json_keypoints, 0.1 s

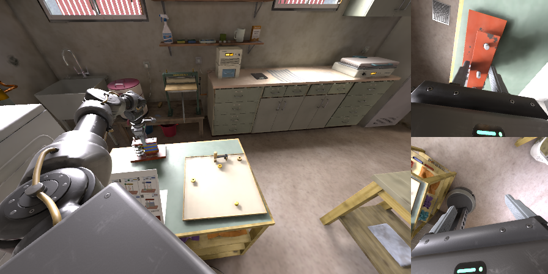R 449 -468 1203, 0 0 -100, 0 -100 0, 110. L 437 739 932, 0 0 -100, -69 -72 0, 45. Base. Head 35 41. Camera 118 49 1544, 61 43 -66, 57 -82 0
{"right": {"points": [449.1, -467.5, 1322.8, 449.1, -402.5, 1202.7, 449.0, -532.5, 1202.8]}, "left": {"points": [437.0, 739.3, 1051.6, 414.4, 715.8, 931.7, 459.1, 762.3, 931.5]}, "base": [0.0, 0.0, 0.000], "head": [0.611, 0.724]}

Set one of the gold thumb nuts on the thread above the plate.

{"right": {"points": [449.6, -468.0, 1322.5, 449.5, -403.0, 1202.5, 449.5, -533.0, 1202.5]}, "left": {"points": [437.2, 739.3, 1062.4, 414.5, 715.9, 942.5, 459.3, 762.4, 942.3]}, "base": [-0.1, 0.0, 0.000]}
